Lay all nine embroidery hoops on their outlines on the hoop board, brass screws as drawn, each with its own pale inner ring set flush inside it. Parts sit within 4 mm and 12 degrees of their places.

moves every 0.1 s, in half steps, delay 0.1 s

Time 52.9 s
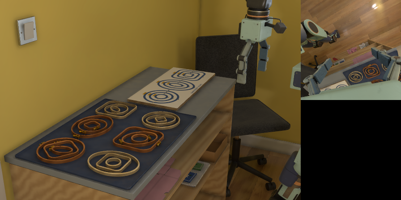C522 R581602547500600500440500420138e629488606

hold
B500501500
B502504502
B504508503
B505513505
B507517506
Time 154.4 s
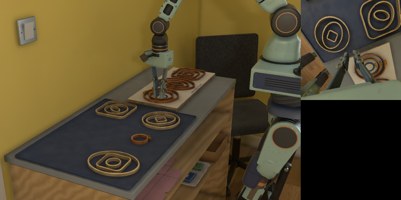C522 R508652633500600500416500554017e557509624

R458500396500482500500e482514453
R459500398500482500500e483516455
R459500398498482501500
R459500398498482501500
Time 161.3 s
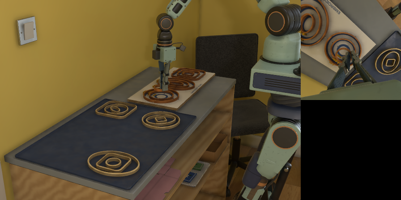C522 R516655667500600499552499415007e575520670

R503522507
R501514502500498500500
hold
hold
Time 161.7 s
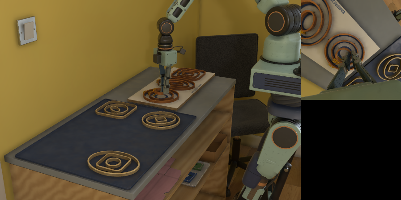C522 R517659668500600499555499416007e574522672

hold
hold
R499502498500498500500
R501506497500494500500
R502508499500492500500
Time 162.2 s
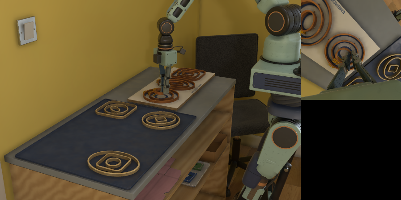C522 R517659668500600499555499417007e574522672

R502508499500494500500
R500512500
R500516500
R500516500
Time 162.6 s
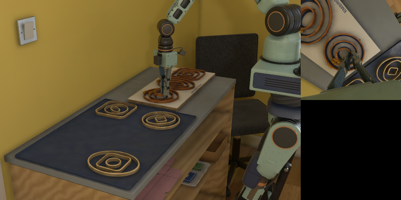C522 R517661668500600499558499419007e573524672

R500512500
R500506500500500500500
R500502500500500500510
R500500500500500500506
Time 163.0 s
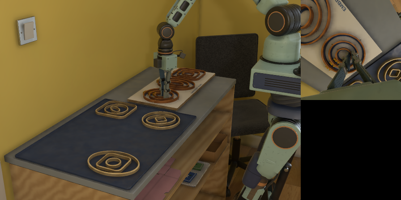C522 R517663668500600499559499419007e572525672

hold
hold
hold
hold
